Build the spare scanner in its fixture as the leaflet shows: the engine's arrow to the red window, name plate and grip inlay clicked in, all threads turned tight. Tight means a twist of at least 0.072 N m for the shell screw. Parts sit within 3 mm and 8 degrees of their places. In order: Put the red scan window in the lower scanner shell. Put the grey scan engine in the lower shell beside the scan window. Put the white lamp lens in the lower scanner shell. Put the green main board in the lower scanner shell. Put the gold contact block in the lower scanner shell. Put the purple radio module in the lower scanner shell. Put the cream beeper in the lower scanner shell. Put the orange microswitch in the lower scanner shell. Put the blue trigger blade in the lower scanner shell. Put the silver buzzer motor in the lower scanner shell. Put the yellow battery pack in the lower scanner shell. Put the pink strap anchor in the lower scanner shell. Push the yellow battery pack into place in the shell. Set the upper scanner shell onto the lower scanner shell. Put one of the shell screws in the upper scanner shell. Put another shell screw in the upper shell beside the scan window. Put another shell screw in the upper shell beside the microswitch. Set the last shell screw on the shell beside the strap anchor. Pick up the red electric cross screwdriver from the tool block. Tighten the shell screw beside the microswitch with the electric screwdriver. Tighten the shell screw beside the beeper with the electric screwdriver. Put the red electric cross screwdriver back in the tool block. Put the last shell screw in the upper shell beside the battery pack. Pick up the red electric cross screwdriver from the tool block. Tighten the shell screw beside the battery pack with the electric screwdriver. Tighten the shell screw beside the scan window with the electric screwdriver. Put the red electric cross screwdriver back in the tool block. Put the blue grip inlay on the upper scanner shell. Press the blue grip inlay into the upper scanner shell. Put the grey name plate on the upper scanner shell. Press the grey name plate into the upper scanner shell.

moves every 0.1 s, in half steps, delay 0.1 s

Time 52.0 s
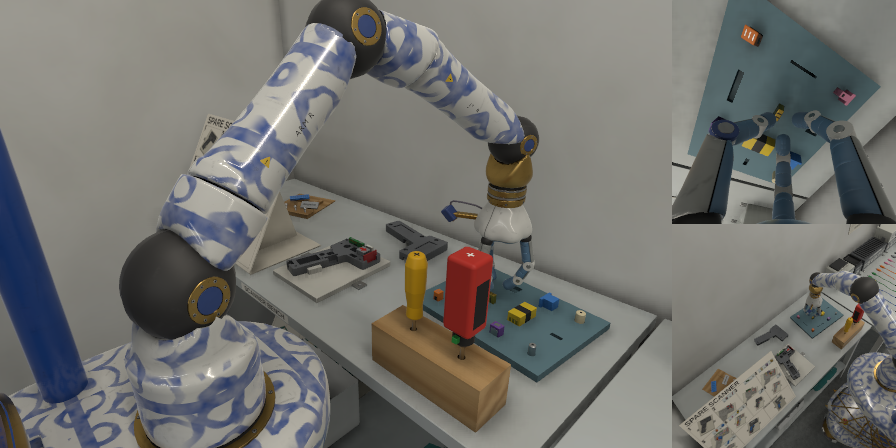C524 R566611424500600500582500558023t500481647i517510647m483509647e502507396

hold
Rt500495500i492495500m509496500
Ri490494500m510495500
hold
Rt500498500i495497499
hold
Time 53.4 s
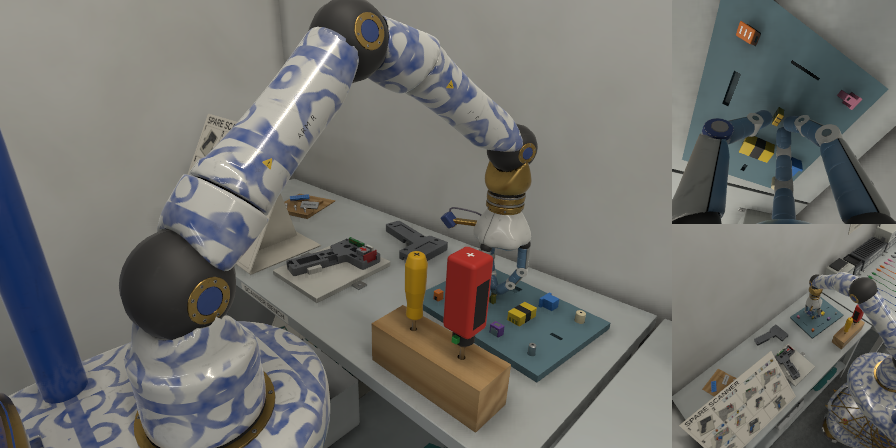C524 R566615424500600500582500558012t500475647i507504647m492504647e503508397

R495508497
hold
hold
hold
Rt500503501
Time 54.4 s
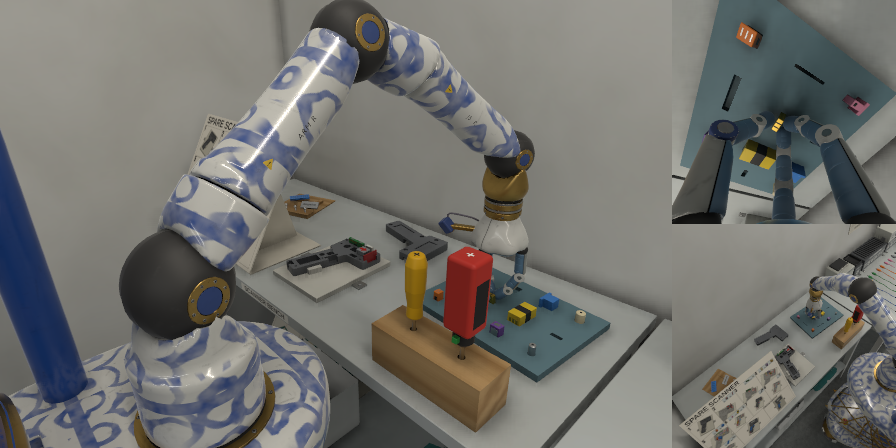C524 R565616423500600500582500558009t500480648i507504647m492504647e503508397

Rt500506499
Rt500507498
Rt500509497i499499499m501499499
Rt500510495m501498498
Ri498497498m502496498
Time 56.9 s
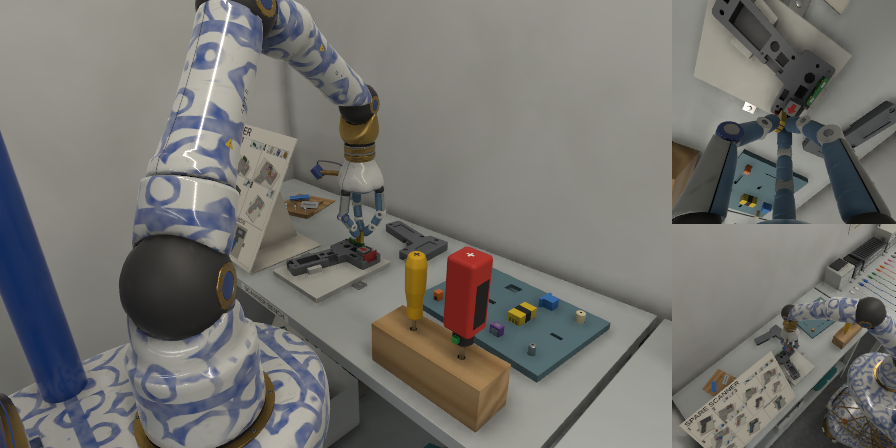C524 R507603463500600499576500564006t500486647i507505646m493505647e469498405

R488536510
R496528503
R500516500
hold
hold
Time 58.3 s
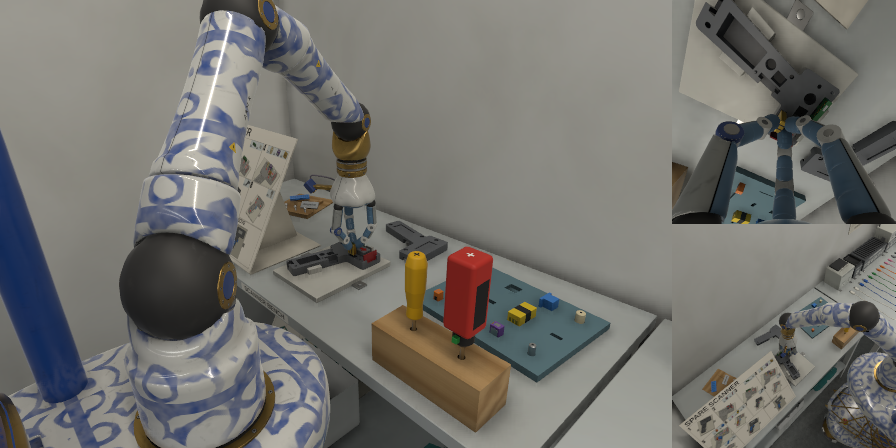C524 R505609465500600500575500567006t500486647i507505646m493505647e469501408

R503504499
R501504498
R500504500
R500504500
R500504500
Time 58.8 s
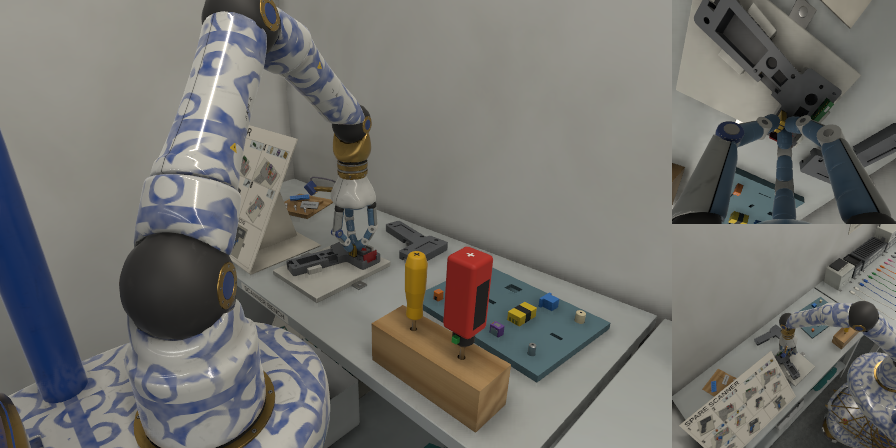C524 R505610465500600500574500567006t500486647i507505646m493505647e470502408

hold
hold
hold
R503500499
R503502499
R500504500
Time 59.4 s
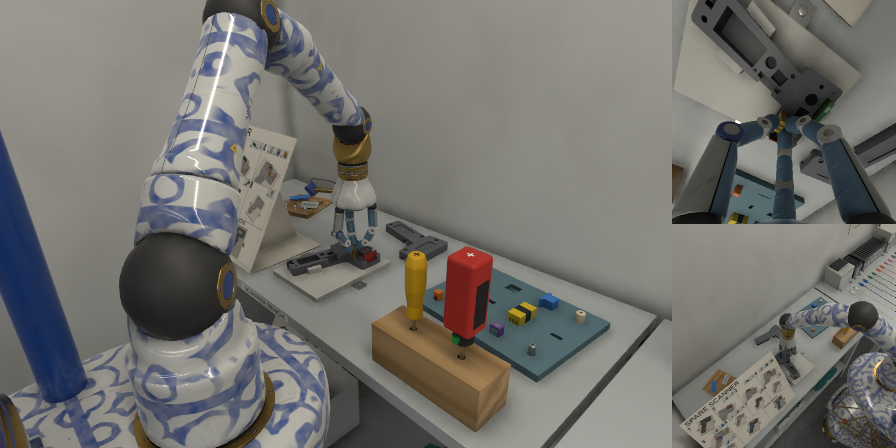C524 R505611465500600500574500567005t500486647i507505646m493505647e470502408

Rt500501500
Rt500502500m501497499
Rt500503499
Rt500507498i498497499
Rt500509496m500498500
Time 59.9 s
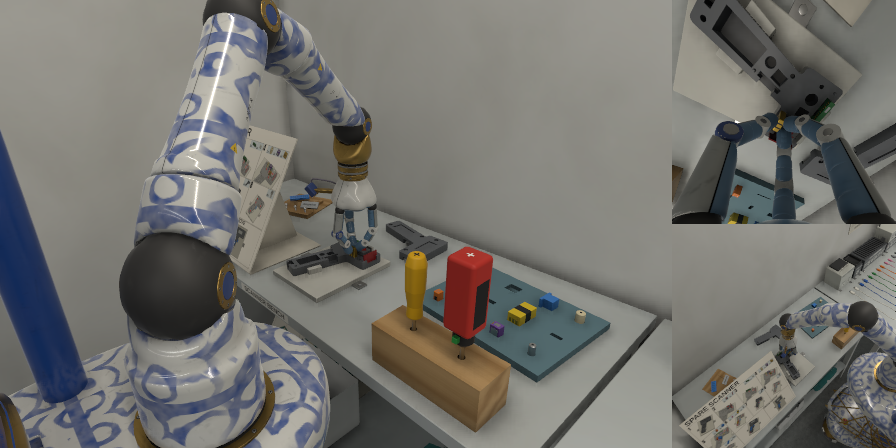C524 R505611465500600500574500567006t500483648i508504646m493504646e470502409

R500500500t500510495i499498499
R500498500
R500496500
R500494500
R500492500t500501499
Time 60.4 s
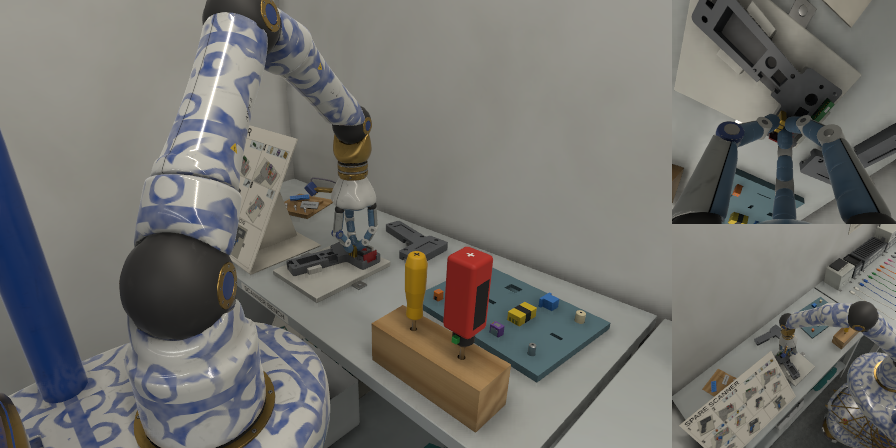C524 R505610465500600500574500567006t500486647i508506646m493506647e470502408

Rt500502499
Rt500503499
Rt500506498i499498499
Rm501498499
Rt500507498
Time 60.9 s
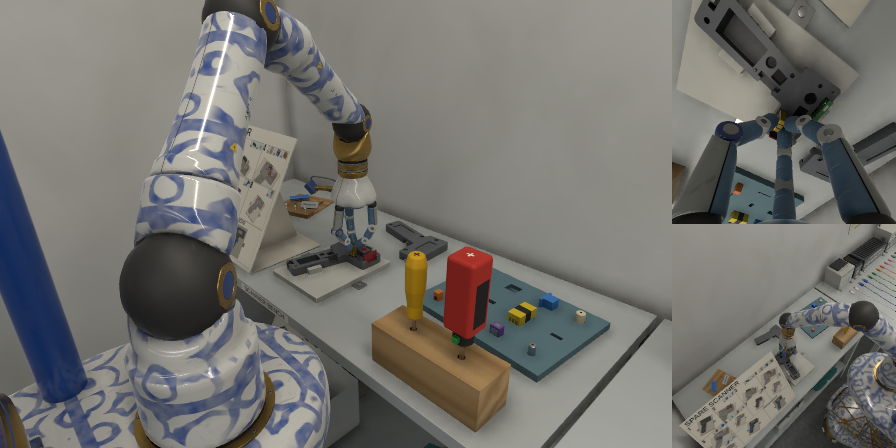C524 R505610465500600500574500567006t500484647i507505646m493505647e470501408

hold
hold
R501502498503500499500
R501502498504500497500
R501502498504500496500
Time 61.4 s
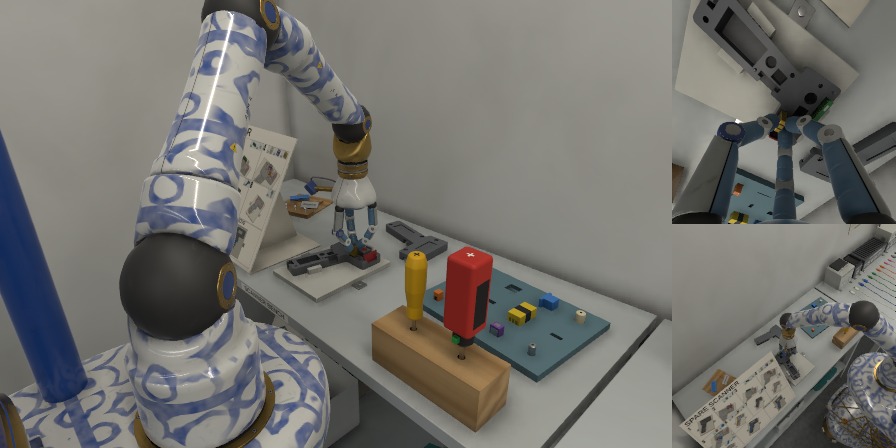C524 R505610465500600501574499567006t500485648i508506646m493506647e470501408

R501502498503500495500
hold
hold
hold
hold
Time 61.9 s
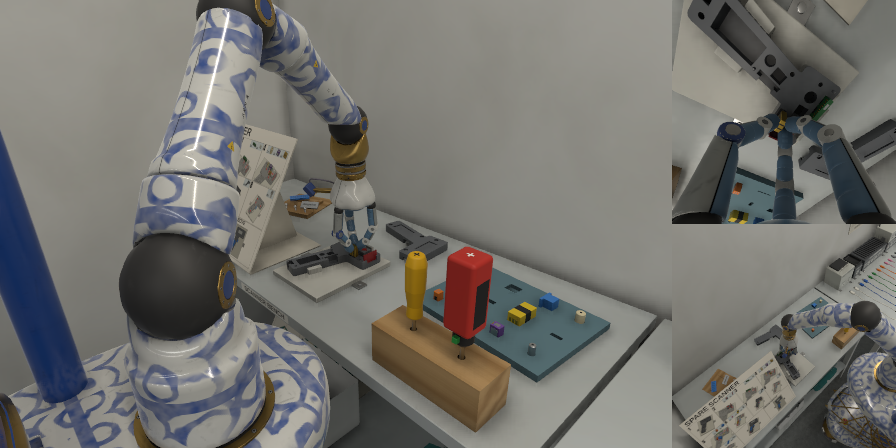C524 R506610464503600502574496567006t500485648i508506646m493506647e468500407

hold
R500502500
R498502499
R498504499
hold
R500506500
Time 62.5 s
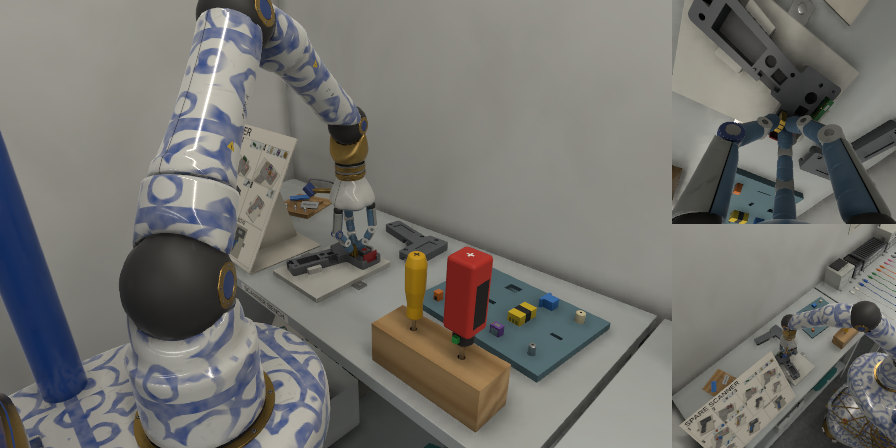C524 R505610464503600502574496567006t500486648i508506646m493506647e468500407

R500506500
R500506500
Rt500501498
hold
Rt500502498m500498500
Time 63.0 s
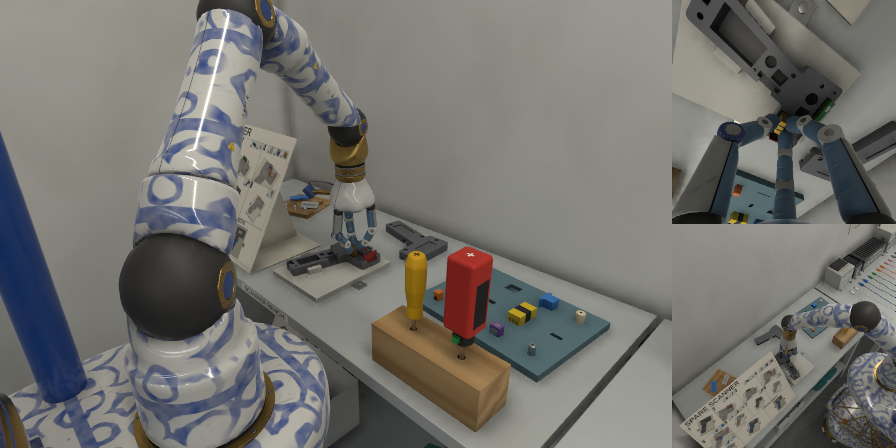C524 R505611464503600502574496567006t500485647i508505646m493505646e468501407

Rt500505497
Rt500508497i499499500
R500500500
R500498500
R500498500
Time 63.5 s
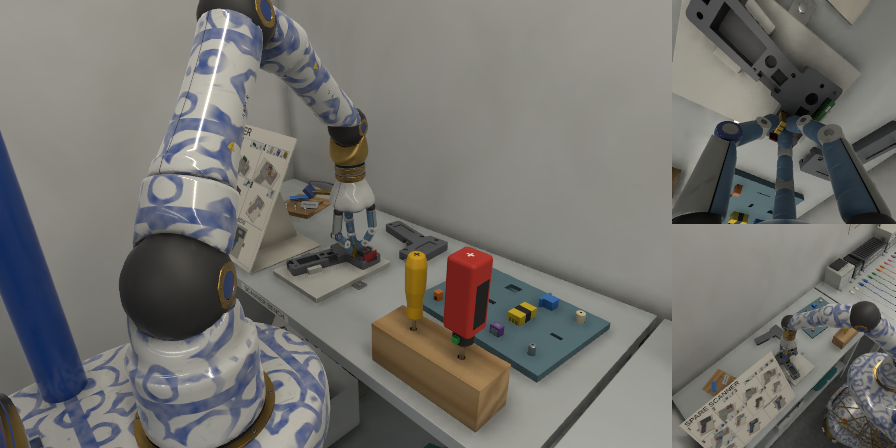C524 R505611464503600502574496567006t500485646i508506647m494506647e468501407

R500498500t500501500
R497498501
Rt500502500
R500498500t500504499
Rt500506498
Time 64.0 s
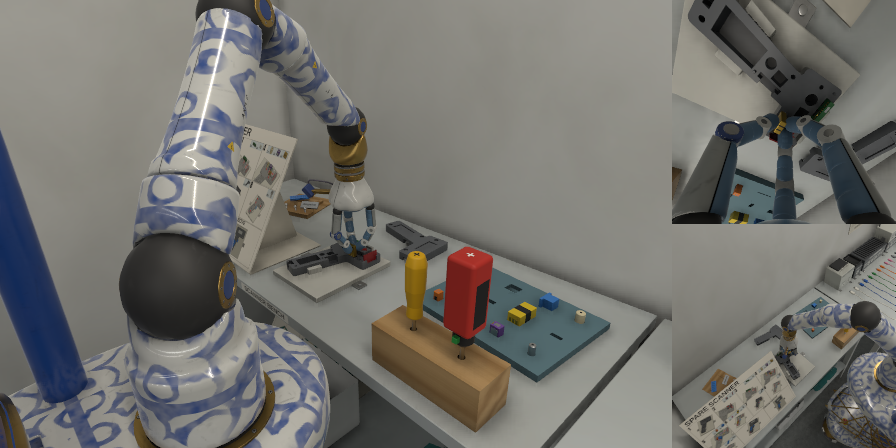C524 R505611464503600502574496567007t500484647i508506647m493506647e468500407

Rt500508497m501499499
hold
hold
hold
R501502498
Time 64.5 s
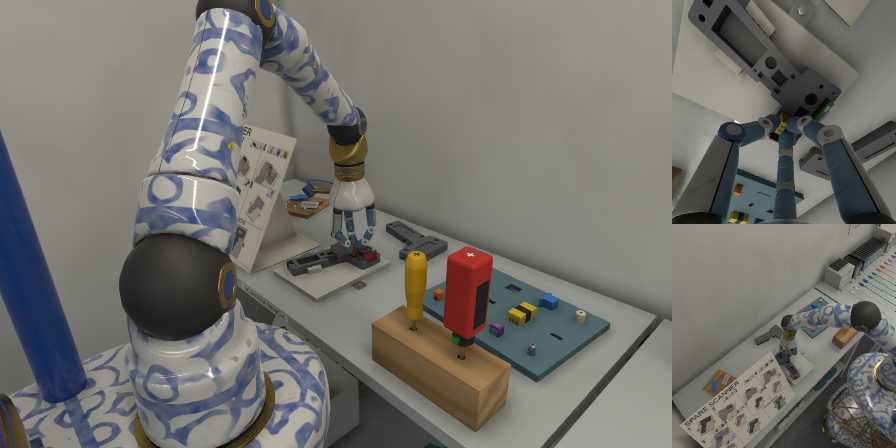C524 R505611464503600502574496567006t500487647i508507647m493507647e468500407

R501504498
hold
R500502500
R500504500
Rt500500499
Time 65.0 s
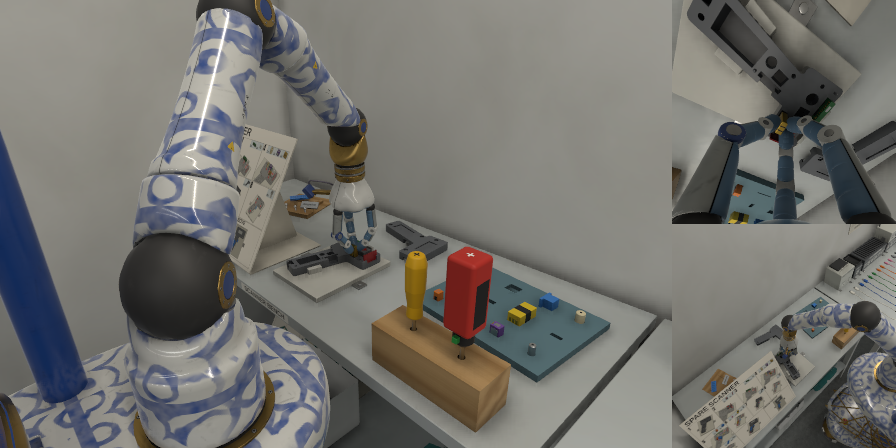C524 R505611464503600502574496567006t500487647i508507647m493507647e468500407

Rt500499499m500498500
Rt500499499
Rt500501498i499499500m500499500
Rt500504498
Rt500506498
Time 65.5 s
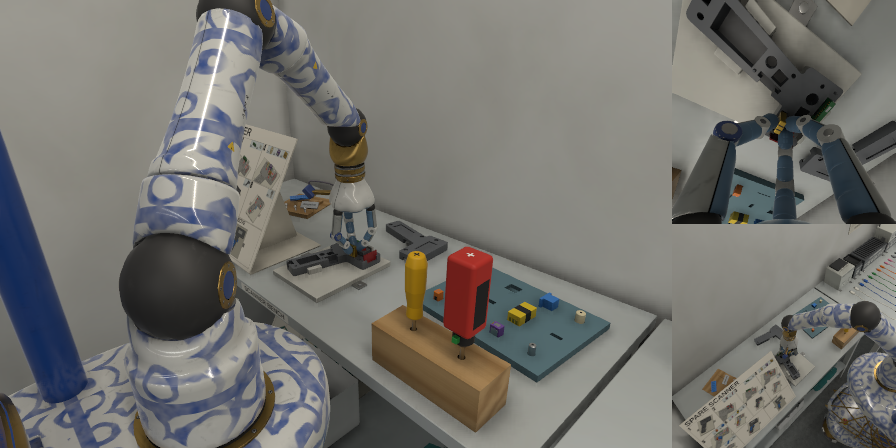C524 R505611464503600502574496567007t500484646i508506647m494506646e468500407

hold
hold
R500500500
R499500502500506500500t500501500
R499500502500508500500
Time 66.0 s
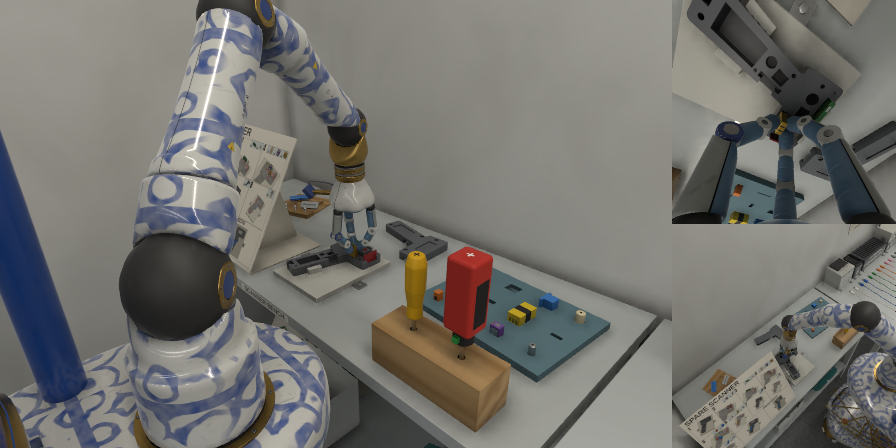C524 R505611464503600502574496567007t500486646i508507648m493507646e468500407

R497500501500506500500t500502501
Rt500504500
Rt500505499
Rt500506497
hold
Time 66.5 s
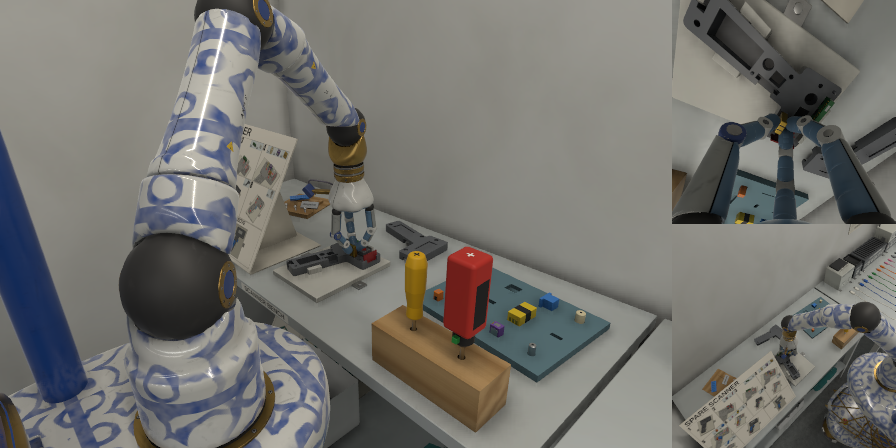C524 R505611464503600502577496564007t500486648i508507648m493507647e468501408

hold
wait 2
R500502500
hold
Rt500500499
Rt500499499
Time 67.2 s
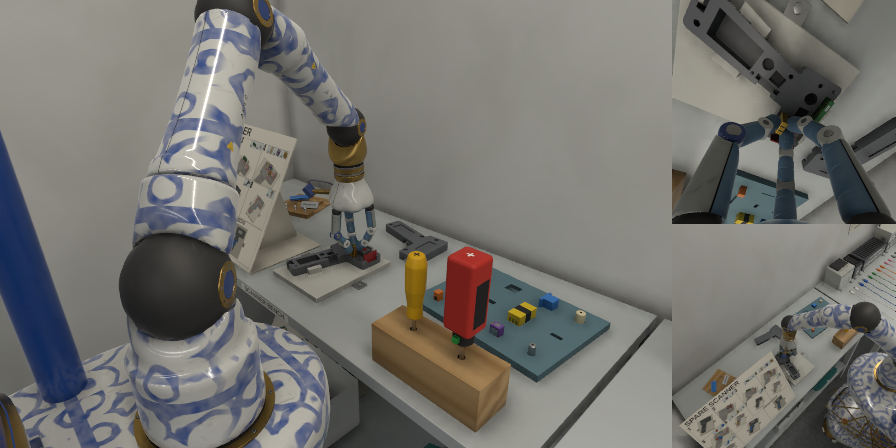C524 R505611464503600502577496564007t500487647i508507648m493507647e468501408

Rm500499500
Rt500501498
Rt500503498
Rt500505498
hold
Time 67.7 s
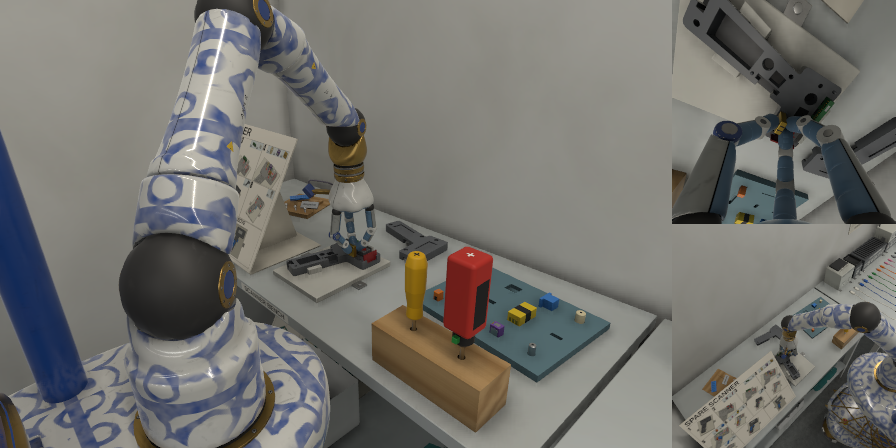C524 R505611464503600502577496564007t500485646i508506648m493507646e468501408

hold
R498502499
Rt500501501
R500504500
Rt500502501
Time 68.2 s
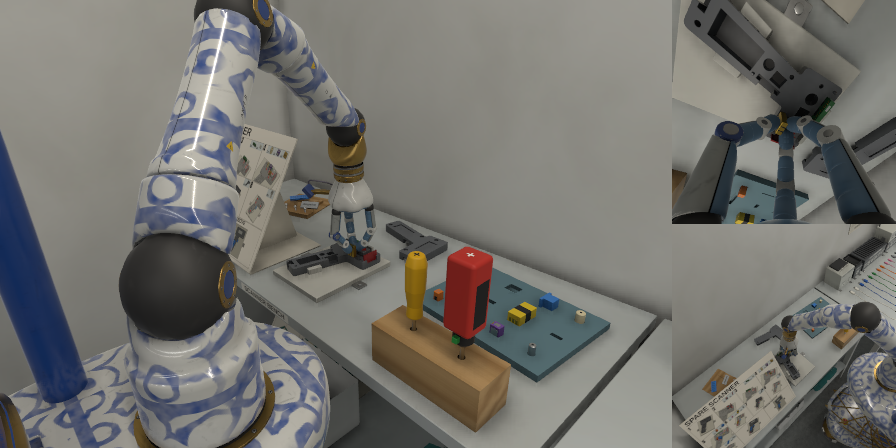C524 R505611464504600502577496564007t500485647i508507648m493507646e468501408

Rt500504500
Rt500505499
R500500500t500505497
R500496500
R498494504499498502500
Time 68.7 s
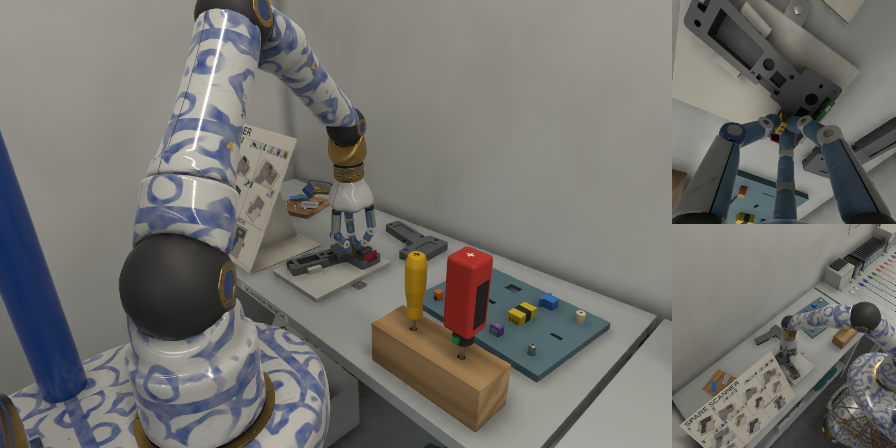C524 R505611464503600502577496564007t500486648i508507648m493508647e468500407

R492492512497494505500t500500499
R487496518495492506500t500500499
R484500523
R483502521499498502500t500502498
R490504511t500503498
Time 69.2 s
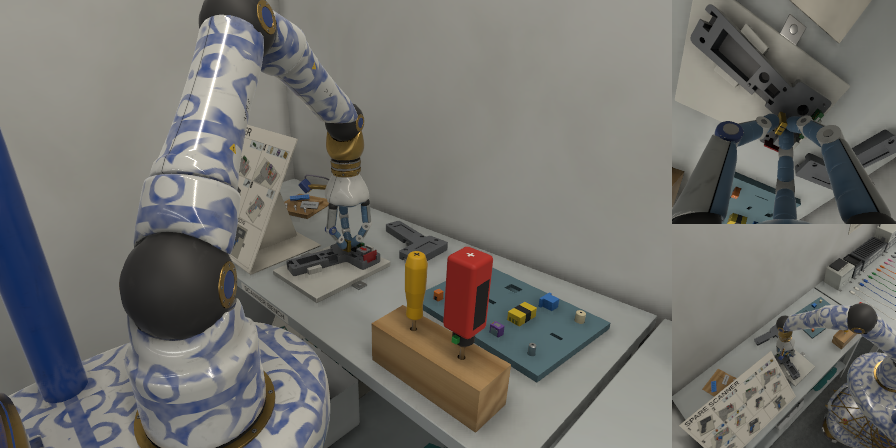C524 R502610469500600499574500567008t500485647i508507648m493507647e468503409

Rt500504498
R500504500
hold
hold
hold
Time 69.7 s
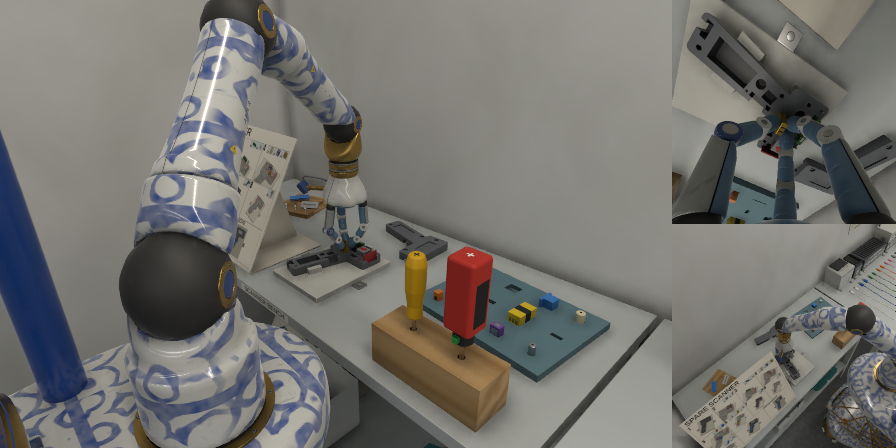C524 R501611469500600500574500567007t500486646i508507648m493507647e468504411

hold
R500502500
hold
R498500499
R497500496
R497500496
hold
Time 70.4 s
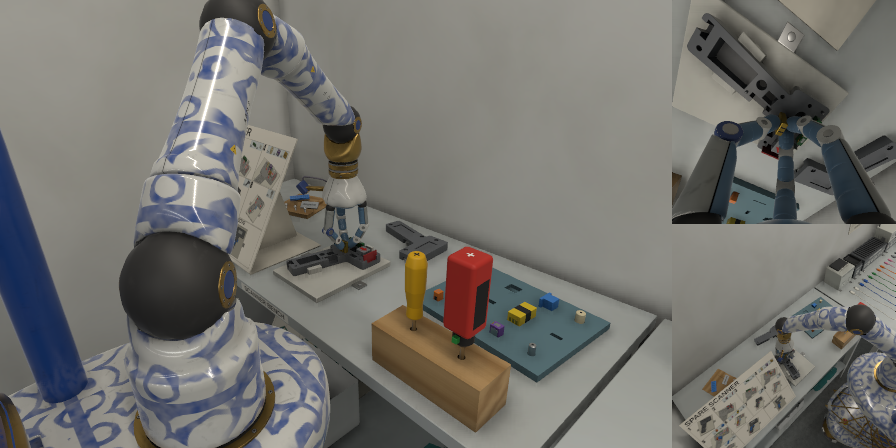C524 R501611469500600500574500567007t500486646i508507648m493507647e468504410

R498500499
hold
hold
hold
hold
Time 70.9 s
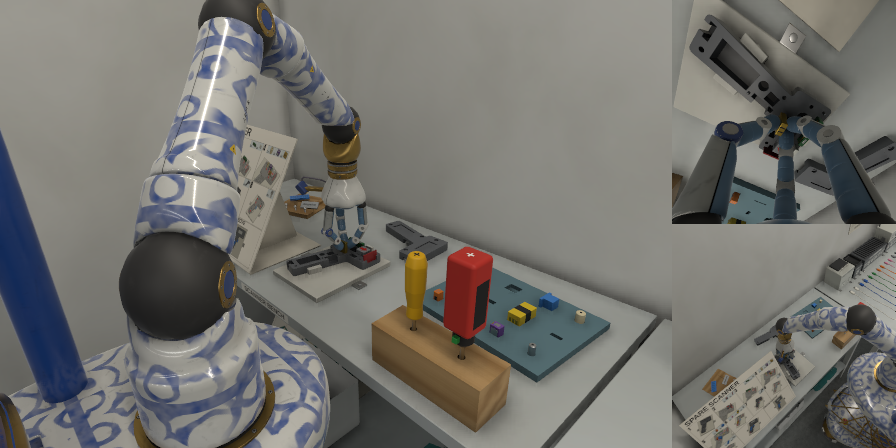C524 R500611469500600500574500567007t500486646i508507648m493507647e468503410

hold
R498500499
hold
hold
hold
Rt500497499
